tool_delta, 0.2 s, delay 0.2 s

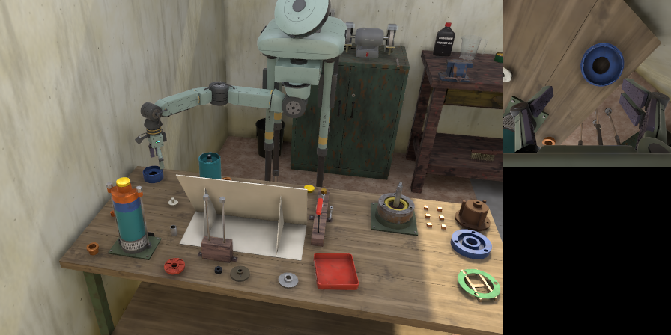R -425 1041 1712, 1 100 0, -41 1 91, 108. Base. Camera 1142, 0 53 85, 100 0 0

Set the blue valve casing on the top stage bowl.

R527532533499501483500
